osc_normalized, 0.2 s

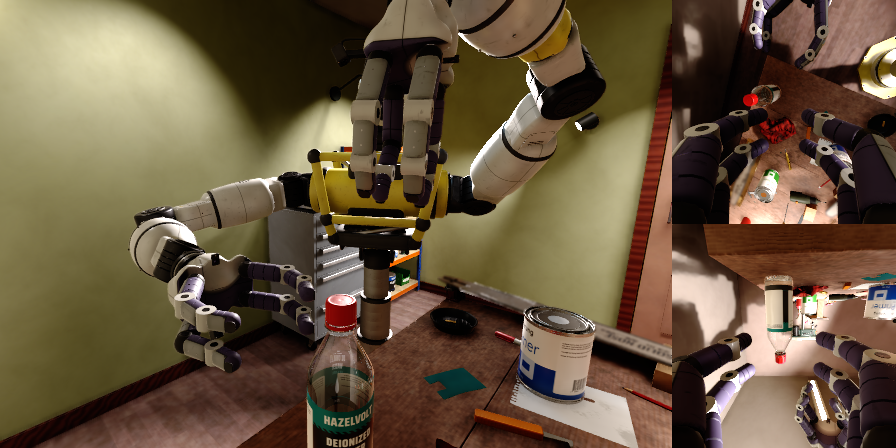R 882 -41 156, 49 87 -5, -87 49 0, 106, tips 29 -66 234, 29 66 235, -29 66 235, -29 -66 235. L 846 134 362, 21 -7 -98, -97 10 -21, 55, tips 29 41 235, 29 -40 235, -29 -40 235, -29 40 235. Camera 1294 171 396, -95 -25 -19, -26 97 0

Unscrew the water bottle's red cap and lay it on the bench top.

[0.045, 0.081, -0.030, 0.006, -0.005, 0.006, -0.06, 0.000, 0.000, 0.000, 0.000, 0.000, 0.000, 0.000, 0.000, 0.000, 0.000, 0.000, 0.000, 0.064, -0.045, -0.016, 0.012, -0.022, -0.095, 0.45, 0.000, 0.000, 0.000, 0.000, 0.000, 0.000, 0.000, 0.000, 0.000, 0.000, 0.000, 0.000]
